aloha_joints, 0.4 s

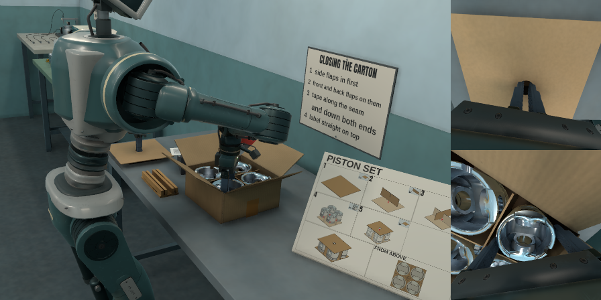R joints 76 20 -105 97 -106 72 123, 400 -35 91, 0 1 -100, -67 -74 0, 109. L joints -13 54 8 85 -124 81 -21, 317 542 25, 0 -1 -100, -21 -98 1, 11. Torso joints 457. Base. Camera -314 -1158 733, 49 79 -36, 86 -51 5
[-0.223, 0.950, 0.132, 1.481, -2.161, 1.410, -0.369, 0.10, 1.325, 0.341, -1.833, 1.687, -1.854, 1.259, 2.151, 1.00, 0.457, 0.000, 0.000, 0.000]

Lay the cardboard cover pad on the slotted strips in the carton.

[-0.293, 1.025, 0.241, 1.611, -2.091, 1.510, -0.307, 0.14, 1.482, 0.446, -1.790, 1.865, -1.794, 1.346, 2.083, 0.63, 0.460, 0.000, 0.000, 0.000]
